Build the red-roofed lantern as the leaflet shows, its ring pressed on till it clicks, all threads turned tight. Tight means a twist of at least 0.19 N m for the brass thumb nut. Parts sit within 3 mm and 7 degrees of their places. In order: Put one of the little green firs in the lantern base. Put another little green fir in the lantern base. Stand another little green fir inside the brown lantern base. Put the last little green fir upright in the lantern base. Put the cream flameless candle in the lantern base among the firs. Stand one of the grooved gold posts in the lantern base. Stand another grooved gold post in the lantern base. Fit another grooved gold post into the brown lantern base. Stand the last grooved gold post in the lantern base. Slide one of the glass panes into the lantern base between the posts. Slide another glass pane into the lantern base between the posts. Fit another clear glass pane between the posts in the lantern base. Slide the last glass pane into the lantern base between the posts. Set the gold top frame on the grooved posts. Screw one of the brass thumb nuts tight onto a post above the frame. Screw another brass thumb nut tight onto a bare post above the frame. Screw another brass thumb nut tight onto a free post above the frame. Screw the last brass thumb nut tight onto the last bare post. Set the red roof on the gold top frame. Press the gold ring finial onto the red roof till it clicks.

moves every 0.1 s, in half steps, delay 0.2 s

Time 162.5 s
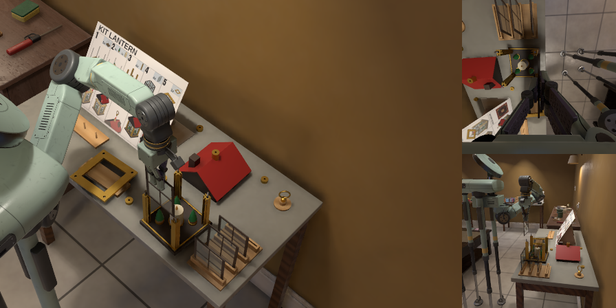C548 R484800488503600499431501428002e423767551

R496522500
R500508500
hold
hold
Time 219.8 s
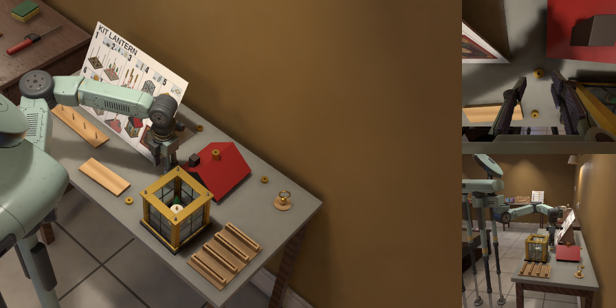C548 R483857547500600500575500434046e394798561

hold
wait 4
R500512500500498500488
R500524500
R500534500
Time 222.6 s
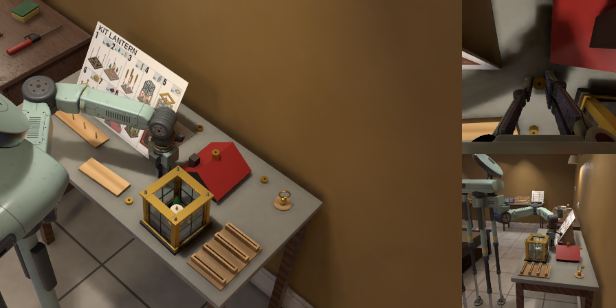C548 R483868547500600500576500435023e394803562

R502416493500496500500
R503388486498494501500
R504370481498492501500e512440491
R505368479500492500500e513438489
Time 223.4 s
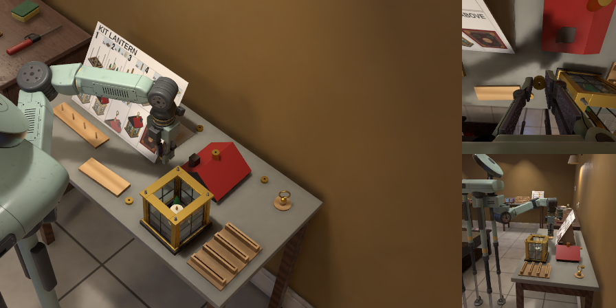C548 R484833542500600500580500440023e397785559

R526464383498452501500e555448481
R529486371500446500500e574476491
R530500366500444500500e588496496
R529502369498446501500e595498491
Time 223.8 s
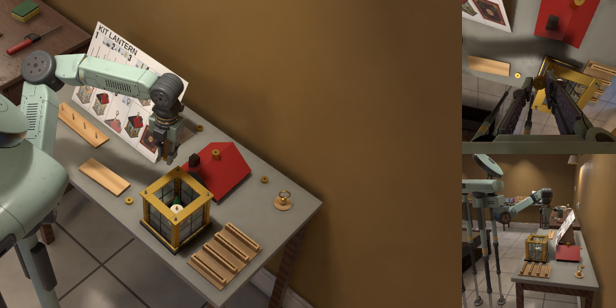C548 R488818524500600500593500462023e405772555

R526504374497448499500e597498484
R523510386497452499500e594508483
R519518411497462499500e574506482
R513528435498472501500e551498482
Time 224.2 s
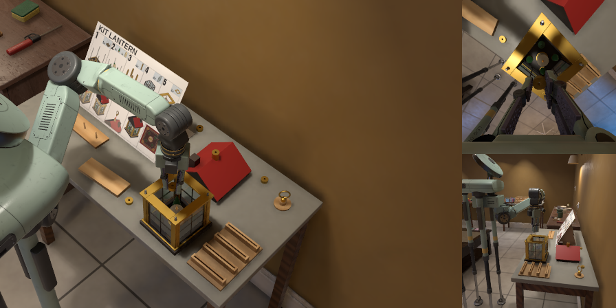C548 R494818497500600500600500500023e424770552

R508530465500484500500e525500492
R503528486
R502520499
hold
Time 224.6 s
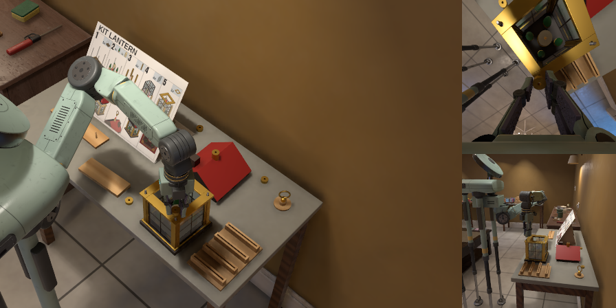C548 R496823483499600500598500521023e436770549

hold
hold
hold
hold
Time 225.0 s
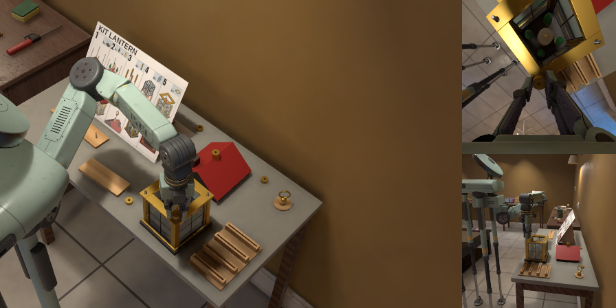C548 R497825483500600500598500521023e436771549

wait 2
R498504501
R498508501
R498512501
R500510500
R500510500
R500510500
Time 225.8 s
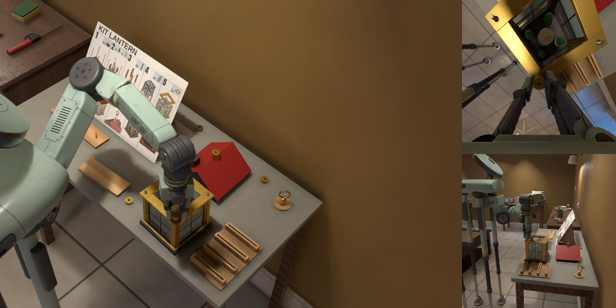C548 R496827483500600500598500521023e436772549

R500510500
hold
R500502500
hold
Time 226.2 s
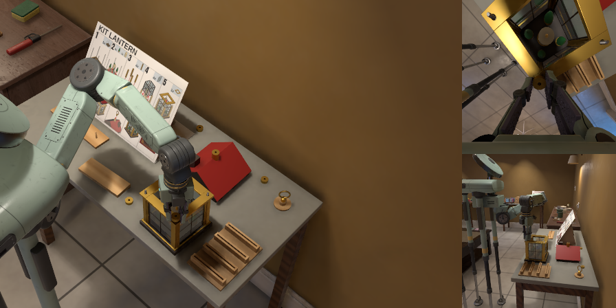C548 R496829483500600500598500521023e436773550

hold
R500500500500542500490
R500500500500586500500
R500500500500610500500e525556514
R500500500500608500500
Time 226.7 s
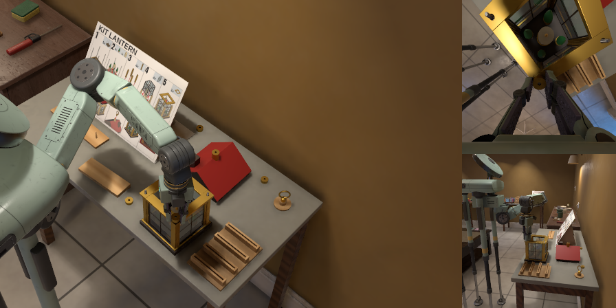C548 R496829482500600500599500512023e437774550

R500500500498610501500
R500500500498610501500e510522503
R500500500500610500500e503506501
R500500500500608500500e497494499
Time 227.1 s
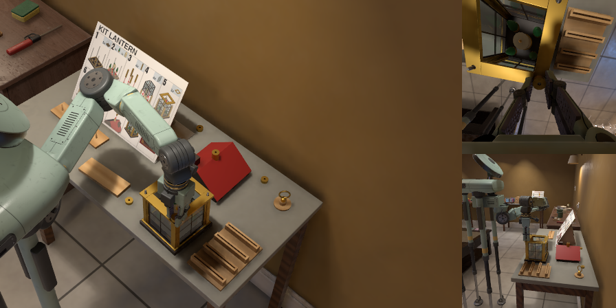C548 R496829483500600500579500439022e441784552

R500500500500608500500e500502500
R500500500500610500500e499496498
R500500500500610500500e502502499
R500500500500608500500e498498501
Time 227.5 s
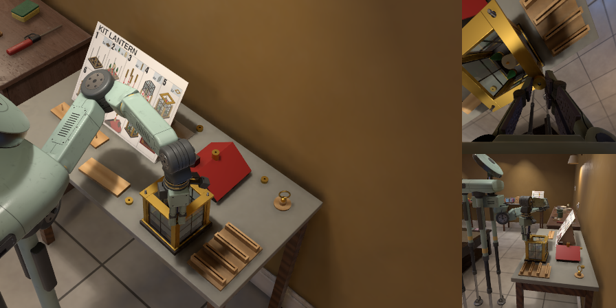C548 R497829483500600500514500401022e442785552

R500500500500610500500e502502499
R500500500500612500500e498498501
R501500502500612500500e501506502
R501500502500608500500e499496498
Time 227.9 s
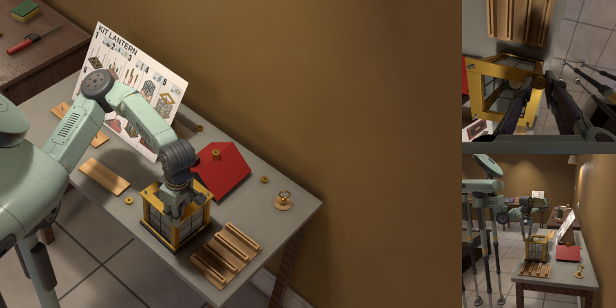C548 R497829482500600500441500419022e442785552

R501500502500608500500e502502499
R501500502502610499500e499496498
R501500502502610499500e502502499
R501500502502612499500e496496501
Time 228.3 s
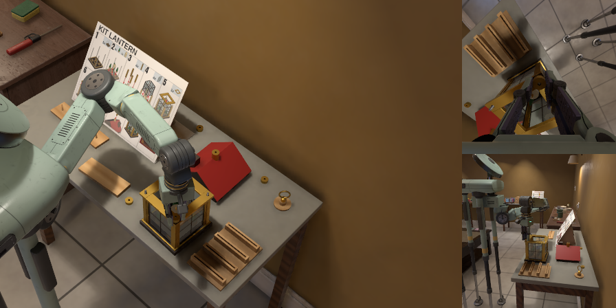C548 R497829482500600500401500484022e442785552

R501500502500610500500e501504502
R501500502500610500500e498498501
R501502502500610500500e500502500
R501502502502610499500e498498501
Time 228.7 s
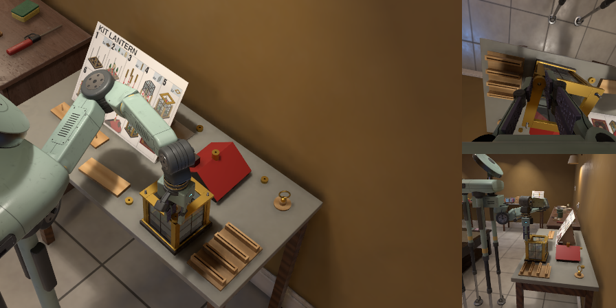C548 R497829482500600500418500558022e442785552

R501502502502610499500e501504502
R501502502500610500500e498498501
R501502502500610500500
R501502502499600498500
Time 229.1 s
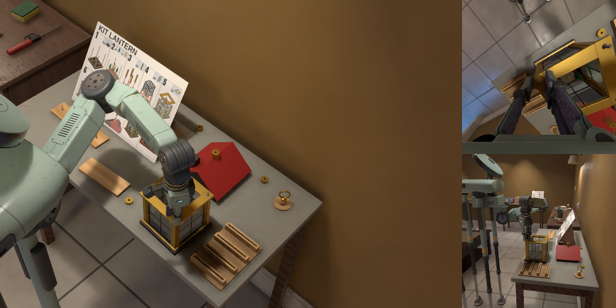C548 R496829482500600500482500598022e442785552

R503502501499564498500
R503502501500528500500
hold
hold
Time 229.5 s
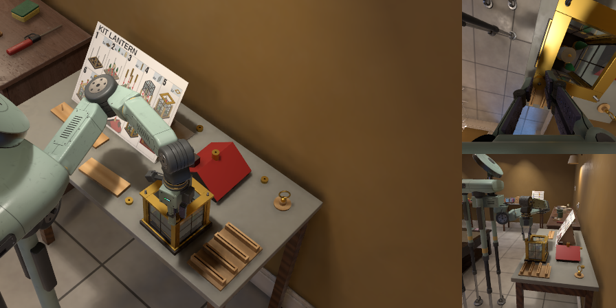C548 R496829482500600499547500588022e444790553

R500500500500500500500
hold
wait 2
R502500499500484500510
R503500501500466500509
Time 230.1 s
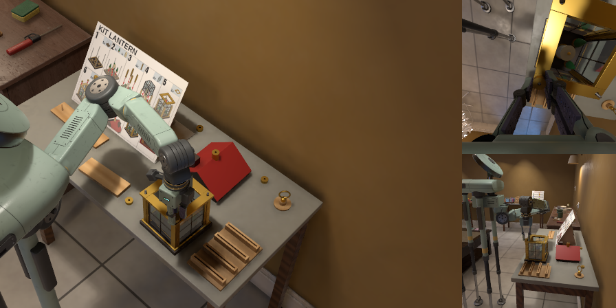C548 R496829482500600500550500587022e444790553

R503500501500434500500
R502500499500404500500
R499498498500388500500
R500500500500384500500
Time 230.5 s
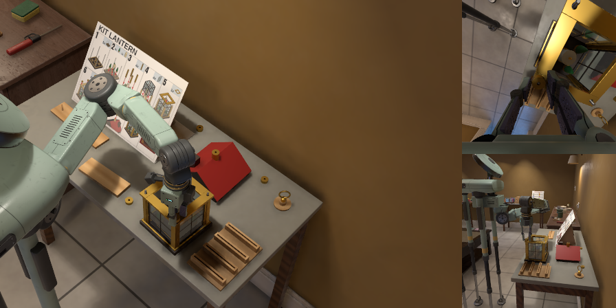C548 R497829482500600500527500596031e443788553

R500500500500382500500
R501500502500384500500e489474494
R500498500500386500500e498498501
R500500500499382498500e500500500
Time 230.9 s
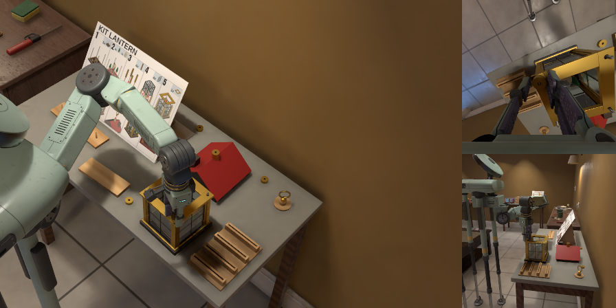C548 R497829482500600500449500586031e439777551

R500500500500382500500e498498501
R501500502500384500500e497492497
R501500502500384500500e502504499
R501500502500382500500e500500500
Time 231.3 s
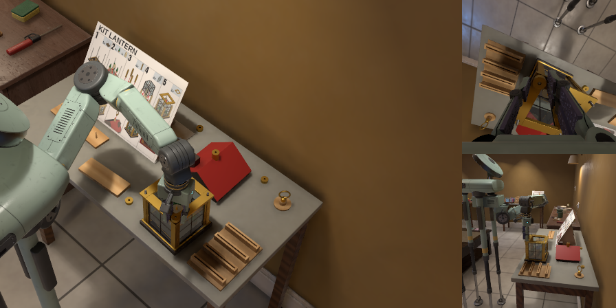C548 R497829482500600500402500522031e438776551

R500500500500382500500e503504501
R500500500500384500500e503504501
R500500500500382500500e500500500
R498500501500384500500e501506502
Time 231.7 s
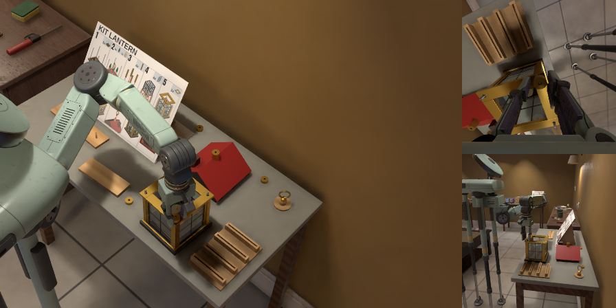C548 R497829483500600500417500444031e438776551

R498500501500384500500e495494498
R499500498500384500500e498500501
R500500500500382500500e497494499
R500500500500384500500e501502502
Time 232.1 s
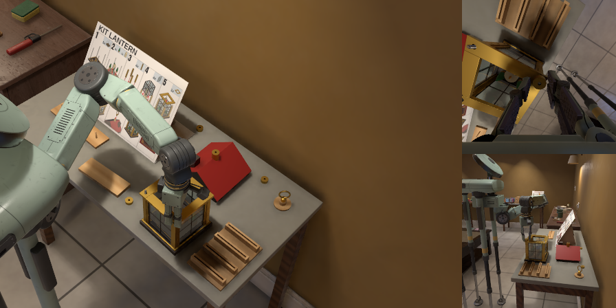C548 R497829483500600500485500401031e438776551

R498500501500386500500e501506502
R499500498500382500500e500500500
R499500498500382500500e502502499
R500500500500390500469e497492497
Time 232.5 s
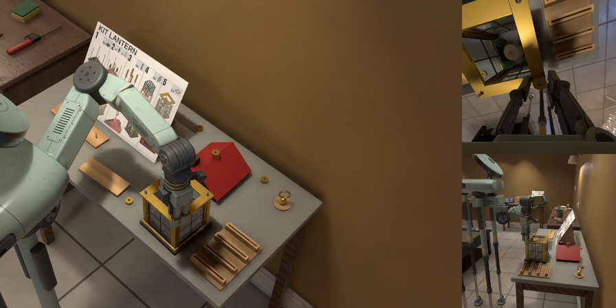C548 R496829483500600500562500422031e438776551

R500500500500426500500
R500500500500460500500
hold
hold
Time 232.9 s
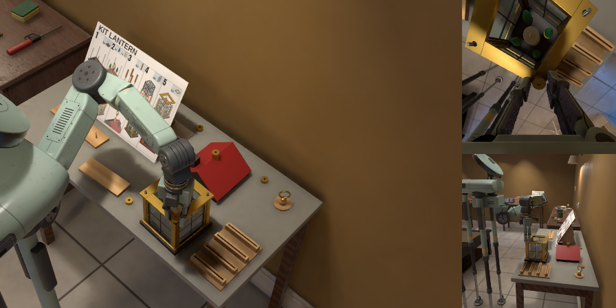C548 R496829482500600500598500483027e437775550

hold
hold
hold
R500500500500542500500
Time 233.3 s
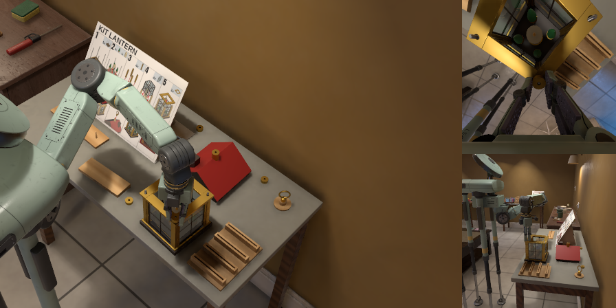C548 R496829482500600500599500488023e436774550

R500500500500586500500e521546511
R501500502500610500500
R501500502500610500500
R501500502500612500500e514530503
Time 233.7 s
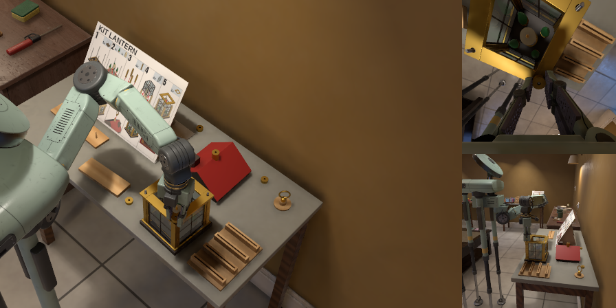C548 R496829482500600500592500460022e438778551

R501500502500612500500e509516501
R501500502500610500500e502502499
R501500502502612499500e502502499
R501500502502614499500e501496497
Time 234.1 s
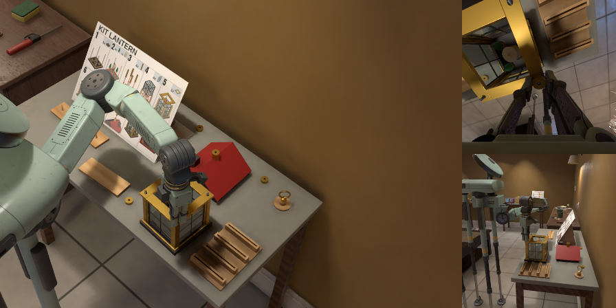C548 R496829482500600500538500407022e442785552

R501500502500610500500e502500499
R503500501500612500500e498496501
R503500501500612500500e502502499
R503500501500610500500e498498501
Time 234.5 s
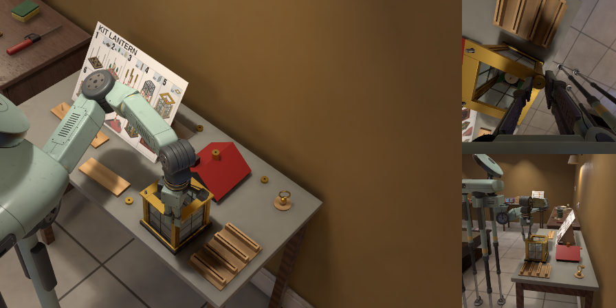C548 R496829482500600500461500408022e442785552

R503500501500612500500e499502503
R503500501500612500500e498496501
R503502501500612500500e502502499
R502502499500610500500e498498501
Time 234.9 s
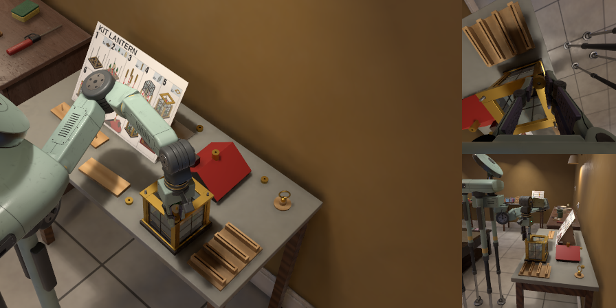C548 R496829482500600500407500463022e442785552

R502502499500610500500e501504502
R502502499499612498500e498500501
R502502499499612498500e500502500
R502502499500610500500e496496501
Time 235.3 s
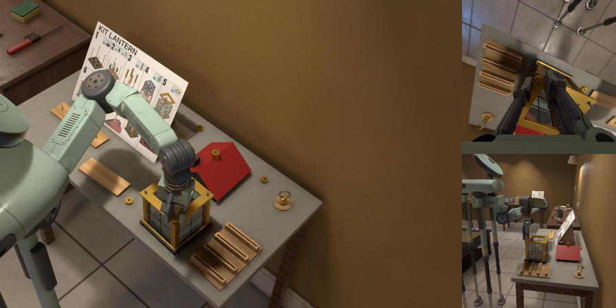C548 R496829482500600500408500539022e442785552

R502502499500612500500e500500500
R502502499500612500500e498498501
R502502499500612500500e501504502
R500502500500610500500
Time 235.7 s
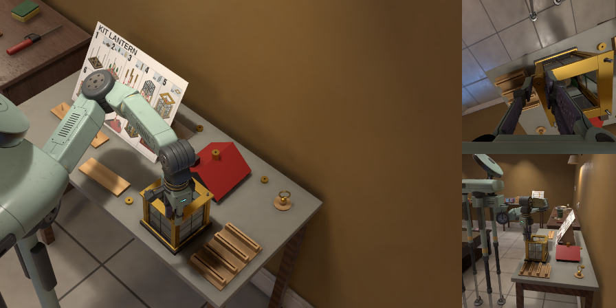C548 R496829482500600500463500593022e442785552

R500502500500604500500e503508501
R499502498500568500500e494490500
R499502498500528500500
hold
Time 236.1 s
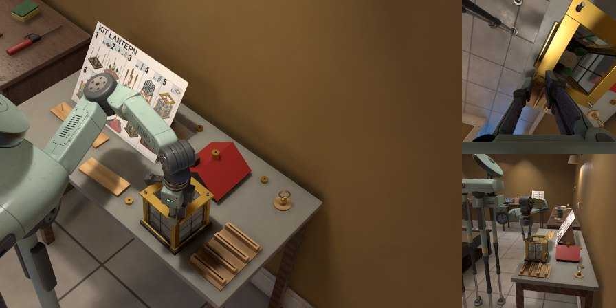C548 R496829482500600500538500592022e443787552

hold
R500502500500486500510
R500502500500466500508
R500500500500432500500
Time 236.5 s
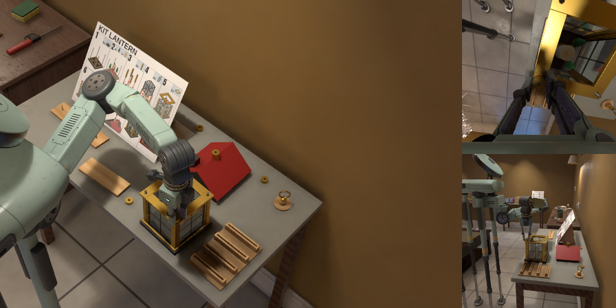C548 R496829482500600500550500587022e442786552

R502498499500404500500
R502498499499390498500
R500500500499386498500e485472495
R500500500500382500500e493486498
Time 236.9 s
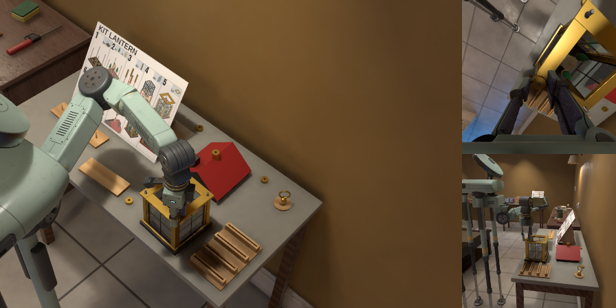C548 R497830482500600500509500600030e440780551

R500500500498380501500e500500500
R502500499500384500500e503504501
R500500500500384500500e498498501
R500500500500384500500e498496501
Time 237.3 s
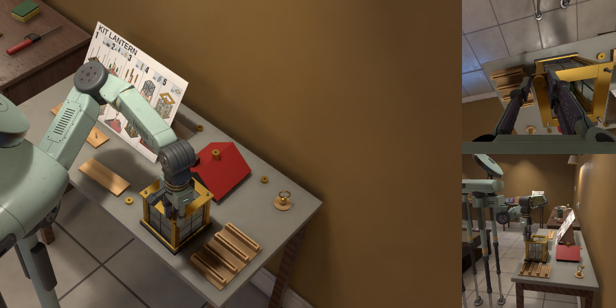C548 R497829482500600500433500575030e438776551

R501500502500384500500e496494500
R500500500500382500500e501504502
R500500500500384500500e500500500
R500500500500384500500e501502502
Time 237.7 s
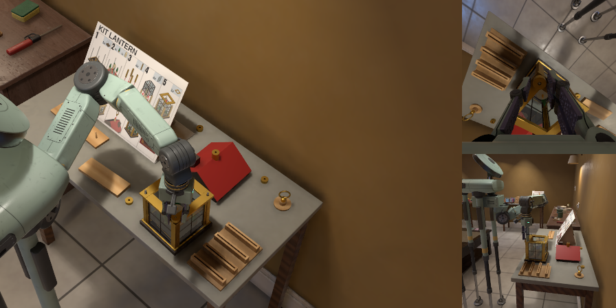C548 R497829482500600500400500502030e438776550

R499500503500384500500e501506502
R498500501500382500500e498502501
R500500500500382500500e501506502
R500500500502384499500e497492499
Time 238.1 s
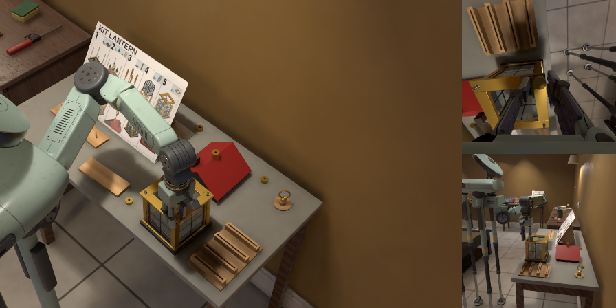C548 R497829482500600500430500428030e438776551

R500500500500384500500e500500500
R498500501500382500500e496494500
R500500500500382500500e498500501
R500500500500382500500e500502500
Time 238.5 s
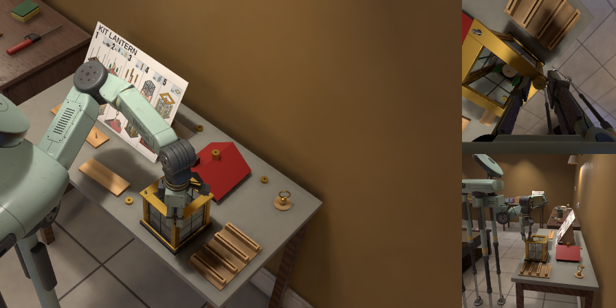C548 R497829483500600500506500400030e438776551

R499500498500382500500e500502500
R499500498500384500500e503506501
R499500498500392500469e497494499
R500500500500424500500
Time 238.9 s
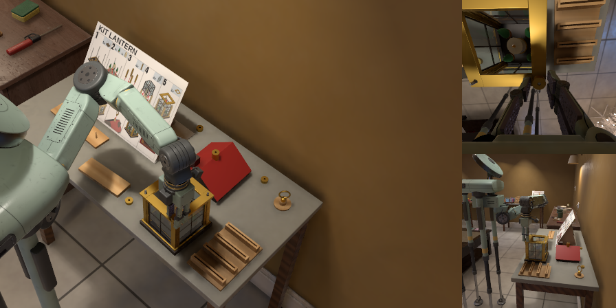C548 R496829482500600500578500437030e438776551

R500500500500460500500
R500500500500486500500
hold
hold
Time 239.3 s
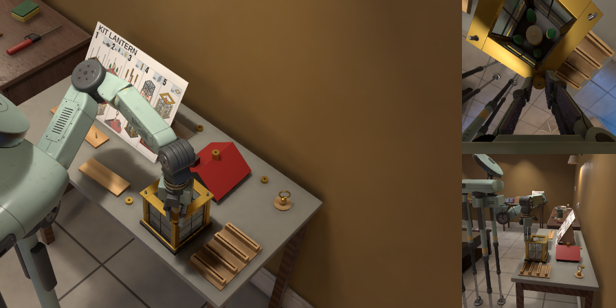C548 R496830482500600500599500488023e437774550

R500500500500544500500
R500500500500588500500e521546511
R502500499500612500500
R502500499500612500500
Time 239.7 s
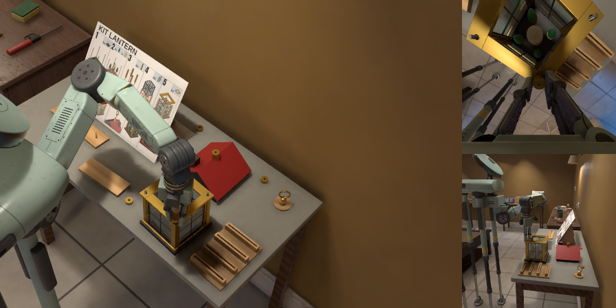C548 R496830482500600500598500480022e437775550

R502500499500612500500e515532505
R502500499500612500500e509516501
R502500499500612500500e502502499
R502500499500610500500e502502499
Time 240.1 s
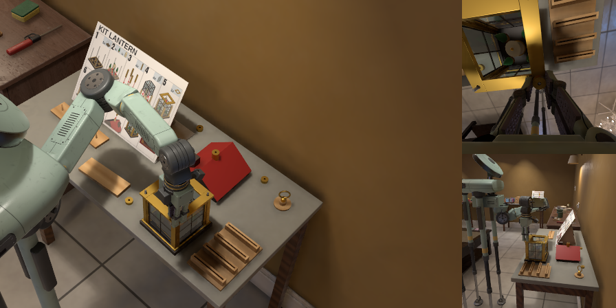C548 R496830482500600500555500416022e441784552

R502500499500612500500e500498500
R502500499500614500500e502500499
R502500499500610500500e500498500
R502500499500610500500e502502499
